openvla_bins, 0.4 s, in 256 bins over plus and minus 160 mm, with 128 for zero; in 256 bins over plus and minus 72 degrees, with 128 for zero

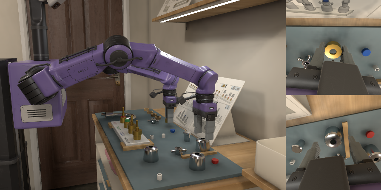R 230 145 964, 1 99 17, 29 16 -94, 72. L 133 123 1283, 1 98 17, 12 17 -98, 40. Base. Camera 395, -1 -98 -17

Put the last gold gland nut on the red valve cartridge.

128 128 128 128 128 128 196 60 89 121 128 102 123 82 128 128 128
